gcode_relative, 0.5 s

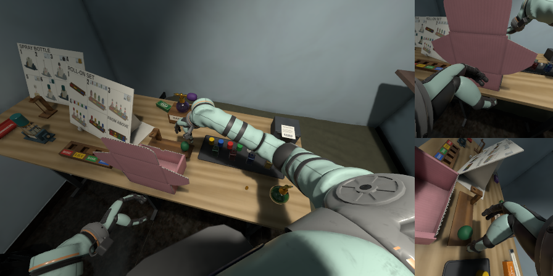R 529 -135 125, -2 2 -100, 93 38 -1, 70, tips 12 -2 105, 20 81 106, 5 81 105. L 296 75 136, -6 -72 -70, -100 7 0, 39, tips 12 -14 104, 20 -65 105, 5 -66 105. Base. Head -24 48. Camera 90 -31 652, 57 -27 -77, -41 -91 2

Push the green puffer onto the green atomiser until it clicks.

T1 G91 G1 X4.6 Y3.3 Z-0.9 A-1.0 B-0.6 C0.1 S69.8
T2 G91 G1 X-0.2 Y0.0 Z0.1 A0.0 B0.0 C0.0 S39.4
